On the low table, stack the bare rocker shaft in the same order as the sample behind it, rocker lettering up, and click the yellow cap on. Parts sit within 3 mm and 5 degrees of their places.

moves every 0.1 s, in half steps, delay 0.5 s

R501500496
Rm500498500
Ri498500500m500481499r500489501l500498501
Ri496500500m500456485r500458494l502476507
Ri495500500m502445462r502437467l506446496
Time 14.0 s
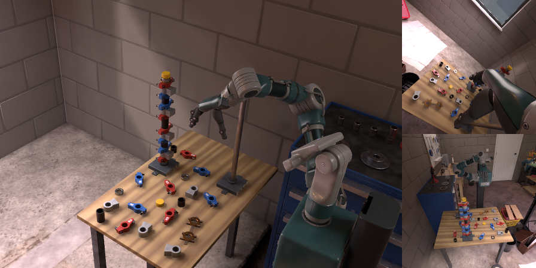C535 R515696542501600499415501553096t515488623i521606624m504606625r487607622l472604602e598682572

Rm502459456r503450448l507439468
Ri498500500m502483469r502477457l505462455
Rl501489465
Rm500499494l500500486
Ri500499500m500500496r500501495l500501494
R493506496t500506501i500494501m500500497
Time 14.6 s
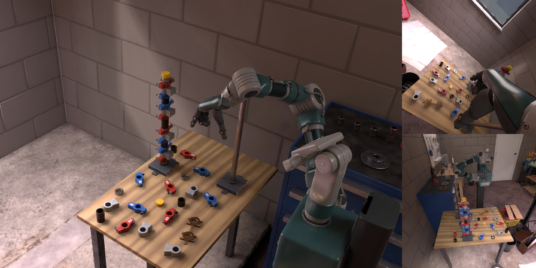C535 R515697542501600499415501553073t515488623i516605624m505548591r489543591l477549597e599682572

R479518492499504502500t500511501i500489501
R458536489497506503500t500512501i500486501
R440552486495506505500t500513500i500487500
R429562485493506504500t500506500i500494500
R426566484492506506500t500506500i500497500
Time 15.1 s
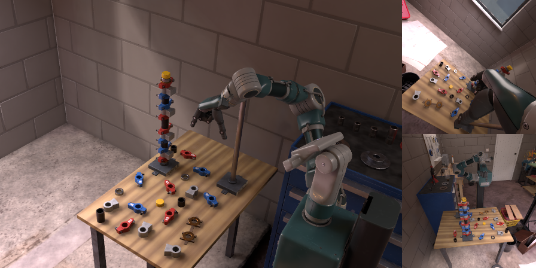C535 R514697542500600499415501553069t515489623i516603624m506544575r490540567l478539561e598682572

R424566484492506508500t500505500i500495500m500500499l501500499e453520498
R426566484492506508500t500510500i500489500m500500497r500500498l501500498
R426566484492506508500t500503500i500497500m500499500r500500499l501500500
R425568486489506510500t500498500i500504500m500500501
R425570486486506513500t500496500r500500501l500500501
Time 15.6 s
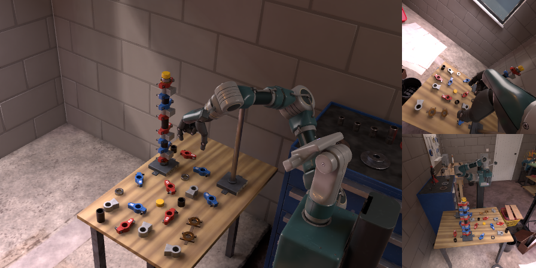C535 R498711539497600494418501558046t515505624i516587625m506544575r490540566l478539560e587686571

R427570485481506516500e462542502
R432570484480508520500
R434572482480510520500
R435576479480510520500
R438576475481510518500
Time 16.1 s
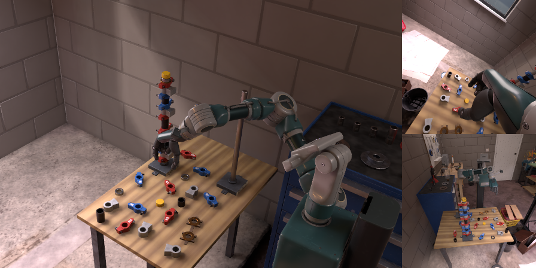C535 R477730535489598485422501562041t515509624i516585625m506544574r490540566l479539560e573694570

R448566478483510516500
R460552481488510513500e472532490
R474532489494508509500e483520493
R489510493497504505500e489510495
hold
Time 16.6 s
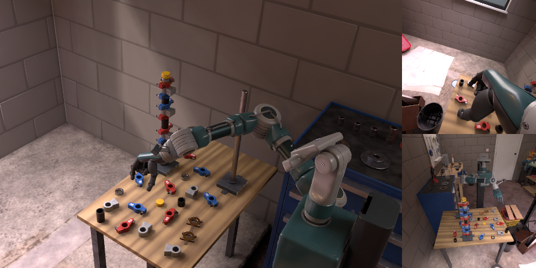C535 R459749530472591469427500568042t515508624i516586625m506544574r490540566l479539560e563707570

R502498499
hold
B501502496
B505507484
B511515468
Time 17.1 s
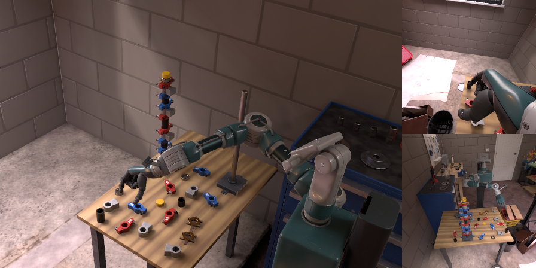C535 R452757527464586465430500572042t515508624i516586625m506544574r490540566l479539560e559712569

B516522453
B520527442
B523530434
B525532429
B525532428
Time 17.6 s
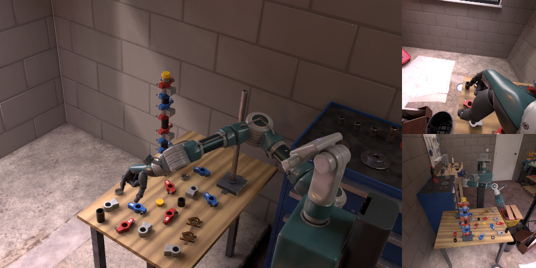C535 R453757533462586467434500575042t515508624i516586625m506544574r490540566l479539560e561712569

B524531430
B521528437
B518524447
B513518461
B508511476
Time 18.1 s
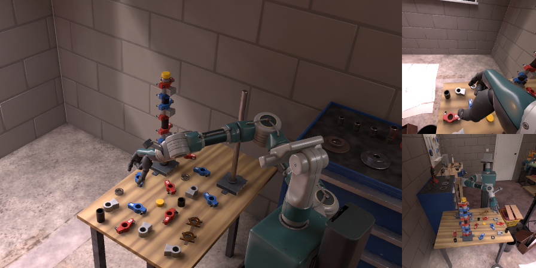C535 R455757560455586477454500589042t515508624i516586625m506544574r490540566l479539560e570712569

B503504491
hold
hold
hold
R497500497
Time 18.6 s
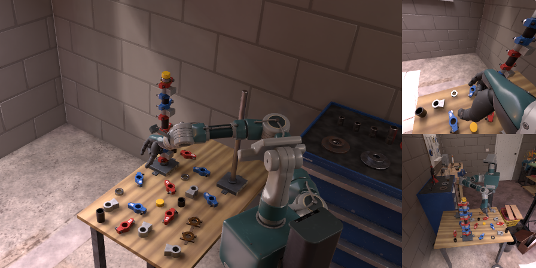C535 R462757580452586485470500595042t515508624i516586625m506544574r490540566l479539560e576712568

hold
hold
R499502498
R490512499500502500500
R476528504501506498500
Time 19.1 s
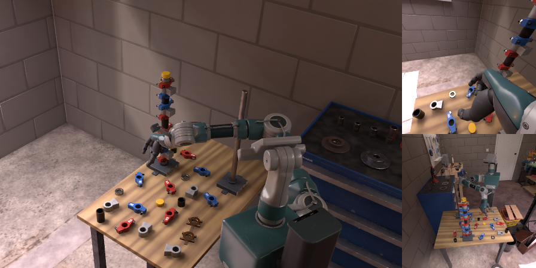C535 R462757580452586485470500596042t515508624i516586625m506544574r490540566l479539560e576712568

R461548508501508498500
R451566512501506498500
R446576517501504498500e441542488
R445578518502504499500e438542483
R443578520502506501500e435548479
R441576519501508502500
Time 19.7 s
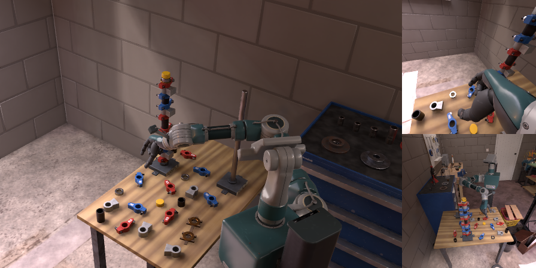C535 R459761581452587486473500596042t515508624i516586625m506544574r490540566l479539560e570715568

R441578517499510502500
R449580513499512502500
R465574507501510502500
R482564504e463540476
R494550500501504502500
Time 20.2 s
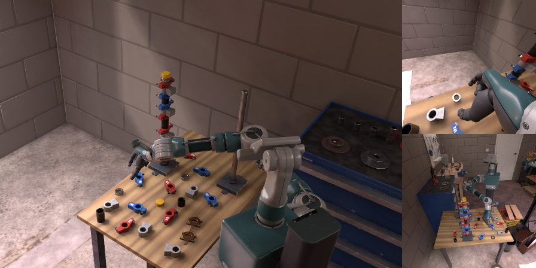C535 R442784587452587489478500598042t515508624i516586625m506544574r490540566l479539560e553727563

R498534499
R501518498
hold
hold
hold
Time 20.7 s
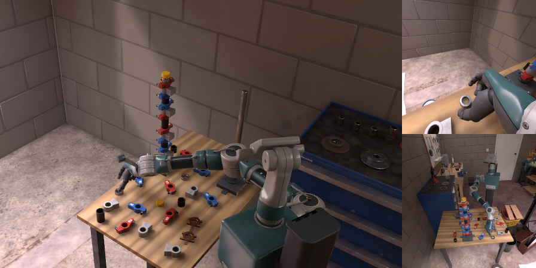C535 R434802589451587492485500599042t515508624i516586625m506544574r490540566l479539560e542740556

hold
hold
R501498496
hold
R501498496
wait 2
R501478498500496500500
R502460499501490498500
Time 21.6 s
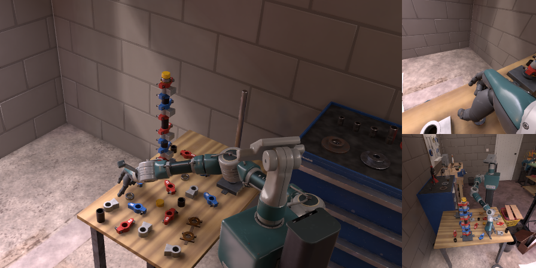C535 R434804589450586493485500599042t515508624i516586625m506544574r490540566l479539560e542741555

R509454498501482498500
R516462494500474500500
R524470494500466500500
R529484491500462500500e547484525
R533498486500462500500e546494523
R534508480500464500500
R529526479500470500500
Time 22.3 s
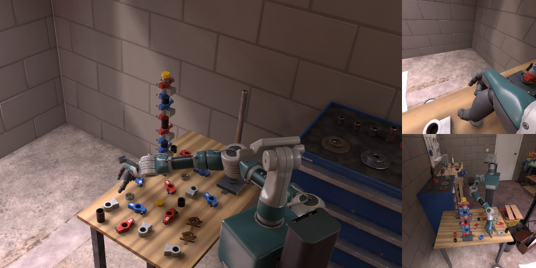C535 R436796589452587487473500596042t515508624i516586625m506544574r490540566l479539560e547737559

R519538484500476500500
R509544490500484500500
R503536495
R501520496
R501506498
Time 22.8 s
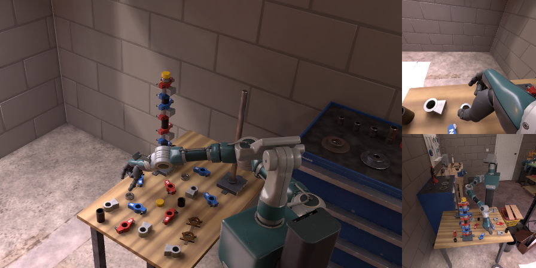C535 R444796585458587473446500584042t515508624i516586625m506544574r490540566l479539560e558736565

hold
hold
hold
hold
R501500496
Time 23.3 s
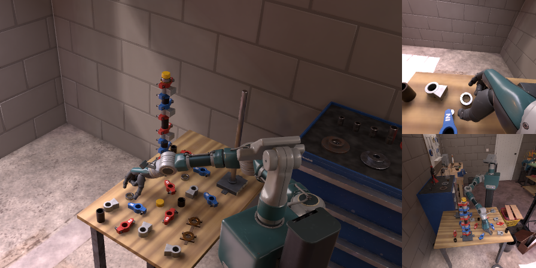C535 R445804584461587469438500578042t515508624i516586625m506544574r490540566l479539560e559741565

R502504494
R503508495
R501510496
R501510498
R501510496
R501510496
R499510498
R499510498e493502496
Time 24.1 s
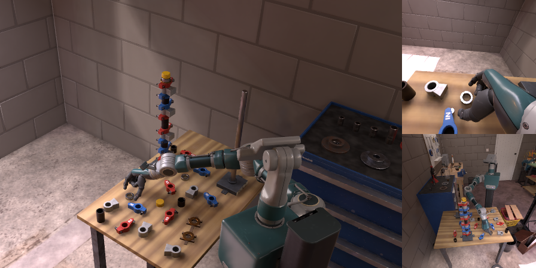C535 R446806583461587469438500579042t515508624i516586625m506544574r490540566l479539560e559742565

R501510496
R501510498
R501510498
R499498496
Rt498501500
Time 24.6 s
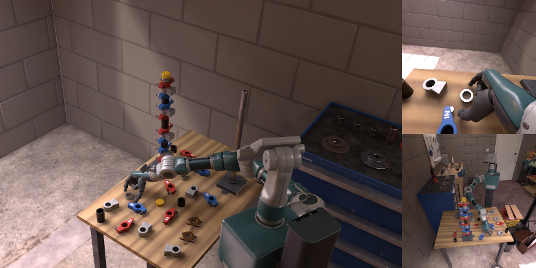C535 R446809583461587469438500578042t515508624i516586625m506544574r490540566l479539560e559744564

hold
hold
hold
hold
R499498502t500505500i500494500
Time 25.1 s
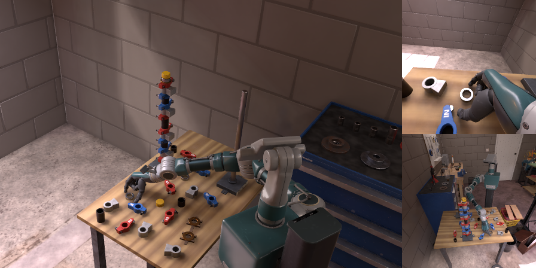C535 R446810583461587469438500579042t516508624i516586625m506544574r490540566l479539560e558744564

R499498504t500510500i500489500
R499498502499500502500t500511500i499488500
Rt500510500i500488500
Rt500509500i500488500
Rt500509500i500493500
Rt500503500i500499500
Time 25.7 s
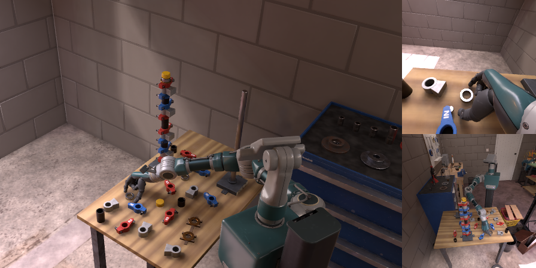C535 R446809584461587469438500578032t515514624i516578625m506544574r490540566l479539560e558744564

Rt501504499i501494498m500500499r500500499l500500499
Rt501510497i502487496m500500497r500500497l500500497
Rt501515496i502482495l501500497
Ri502484496m500500497r500500497
Rt501517496i502484496m500500497r500500497l501501497
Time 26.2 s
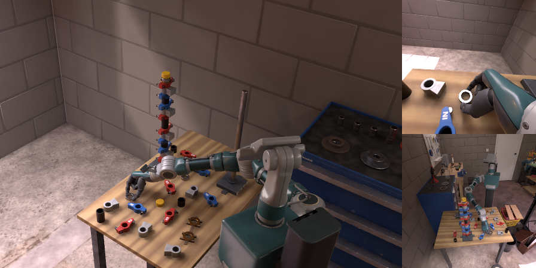C535 R446809584460586469438500579020t515522625i515570626m506544574r490540566l479539560e559744564

Rm500500497
Rm500500497r500500497l500500498
Rm500500497r500501497l500500498
R501496496
R501480496t502516496i502483495m500500497r500501497l500501498
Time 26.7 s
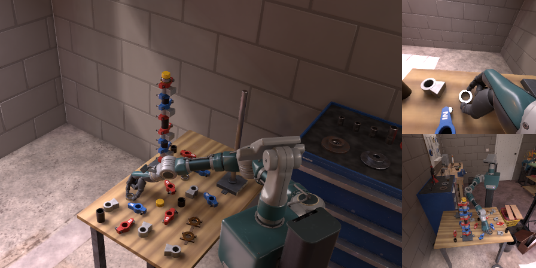C535 R446809584460586469438500579018t515522624i516567625m506544570r490540562l479539556e559744564

R506460500502500499500
R528442510502502499500m500500497r500501498l500501498
R553434520500506500500e552456524
R571436527500506500500
R582442528500504500500m500501499r499502499l500501500
R584442527
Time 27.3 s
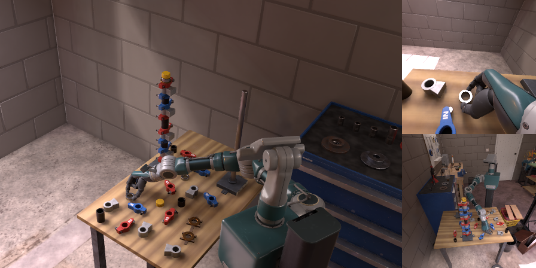C535 R446807584460586469438500579018t515523624i516567625m506544565r490541558l479540552e560742565

R583440524
R583442524500500500500
R583450524498502499500e579470500
R571460521498504499500
R554470515
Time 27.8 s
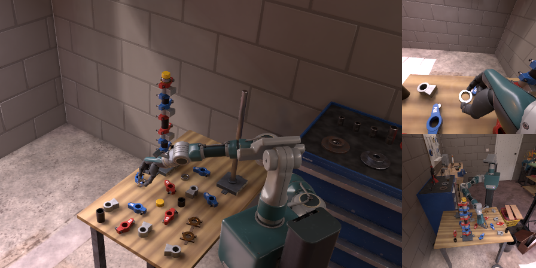C535 R465789592459587471442499581018t515523624i515567625m506545563r490543556l478542551e580732571

R529484506
hold
R499500498
hold
hold
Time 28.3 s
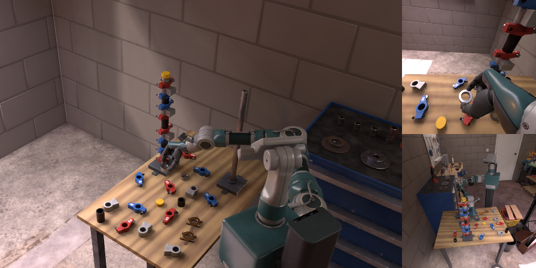C535 R484777598458586472444500583019t515523624i515567625m506545562r490543556l478542551e599725571

R501494498
R501484498e500484500
R499470498e500470500
R499460496e500462500
R499456496e498458499
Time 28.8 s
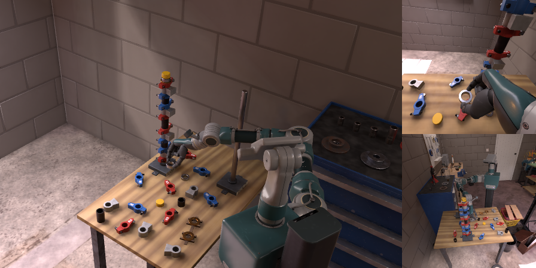C535 R486777599459586471443500582019t515523624i515567625m506545562r490543556l478542551e600725571

R501448498e500458500
R499448498e500458500
R499450496e500456500
R499456496e500456500
R501456498e500458500
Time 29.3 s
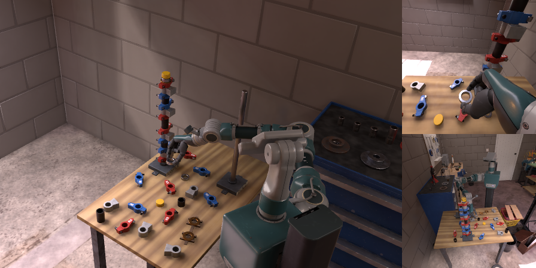C535 R486769599458586471443500582019t515523624i515567625m506545562r490543556l478542551e600717571

R501456498e500460500
R499458496e500462500
R499458496e500462500
R499460496e500462500
R499458498e500462500
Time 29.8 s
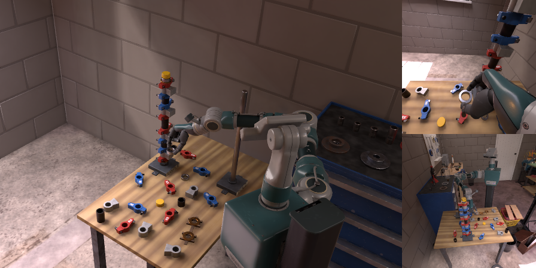C535 R486757599458586471443500582019t515523624i515567625m506545562r490543556l478542551e600705571

R499456498e500462500
R499458498e500460500
R501458496e500460500
R501460496e500462500
R499462496e500464500
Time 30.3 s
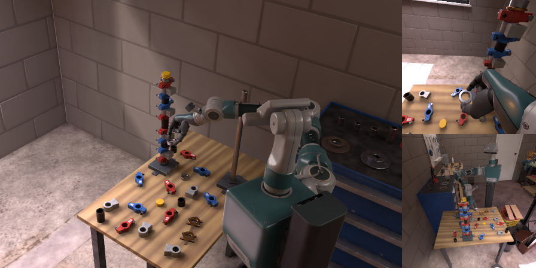C535 R486745599458586471443500582019t515523624i515567625m506545562r490543556l478542551e600694571

R499458498e500462500
R499458498e500460500
R499466496e500462500
R499478496e500472500
R499488496e500488500
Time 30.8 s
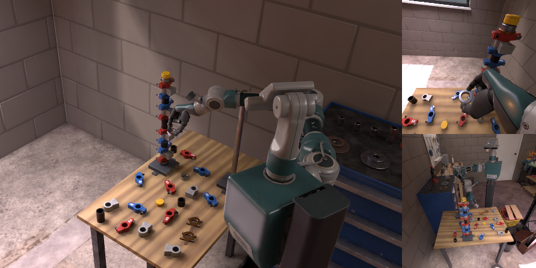C535 R486735599459586471443500582019t515523624i515567625m506545562r490543556l478542551e600683571

hold
hold
hold
hold
R514488502502502501500
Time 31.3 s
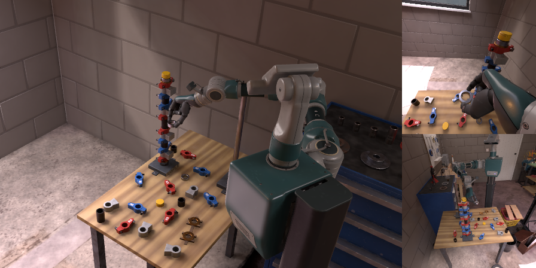C535 R486727599459586471443500582019t515523624i515567625m506545562r490543556l478542551e600675571

R531476508500504500500
R554462516500506500500
R570452523
R580444526500504500500
R580442526501504498500
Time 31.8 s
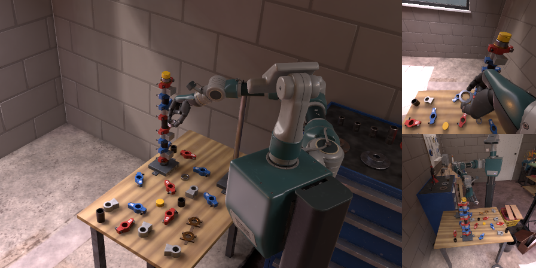C535 R487726599458586472444500583019t515523624i515567625m506545562r490543556l478542551e601675571

R581444524501504498500e560484479
R581444524500504500500e558484476
R583444522500506500500
R586444521501506498500
R586444521501506498500
